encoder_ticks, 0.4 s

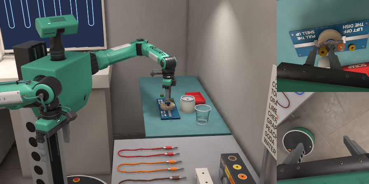R joints 12 109 1 106 112 -97 15, 424 -549 255, 0 0 -100, 0 -100 0, 110. L joints 100 64 -99 111 94 -89 -128, 535 344 92, 0 0 -100, -10 100 0, 32. Torso joints 566. Base. Camera 1022 -1252 812, -36 85 -38, 92 38 -2
2181,3290,2064,3250,3322,939,2223,110,3187,2772,925,3307,3118,1040,593,32,566,0,0,2048

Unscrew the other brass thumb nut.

2182,3288,2062,3251,3320,940,2224,110,3179,2772,933,3306,3115,1038,390,17,567,0,0,2048
